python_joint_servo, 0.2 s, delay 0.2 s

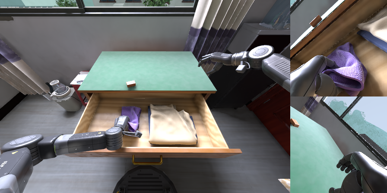R joints 100 58 -87 62 134 -46 -61, 684 -364 289, 35 22 -91, 64 66 40, 54, tips 15 13 124, 21 81 125, 4 81 125, -13 82 121, -27 84 110. L joints 54 42 -86 124 1 -83 88, 431 116 31, 14 0 -99, -99 -2 -14, 14, tips 15 -35 123, 23 -64 126, 4 -64 126, -13 -62 122, -28 -63 109. Torso joints 169. Base. Head 0 39. Camera 170 -1 631, 65 0 -76, 0 -100 0
right.servo_j([1.738, 1.004, -1.526, 1.086, 2.340, -0.801, -1.058])
right.gripper.move(0.054)
right.move_thumb(0.015, 0.013, 0.124)
right.move_index(0.021, 0.081, 0.125)
right.move_middle(0.004, 0.081, 0.125)
right.move_ring(-0.013, 0.082, 0.121)
right.move_little(-0.027, 0.084, 0.110)
left.servo_j([0.949, 0.726, -1.495, 2.161, 0.024, -1.449, 1.530])
left.gripper.move(0.014)
left.move_thumb(0.015, -0.035, 0.123)
left.move_index(0.023, -0.064, 0.126)
left.move_middle(0.004, -0.064, 0.126)
left.move_ring(-0.013, -0.062, 0.122)
left.move_little(-0.028, -0.063, 0.109)
torso.move(0.169)
base.move(0.000, 0.000, 0.000)
head.move(0.000, 0.680)

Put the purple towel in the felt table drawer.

right.move_ring(-0.013, 0.081, 0.121)
right.move_little(-0.027, 0.083, 0.110)
left.servo_j([0.948, 0.727, -1.490, 2.178, 0.051, -1.468, 1.523])
left.gripper.move(0.037)
left.move_thumb(0.015, -0.021, 0.125)
left.move_index(0.020, -0.070, 0.125)
left.move_middle(0.004, -0.071, 0.125)
left.move_ring(-0.012, -0.070, 0.121)
left.move_little(-0.027, -0.072, 0.109)
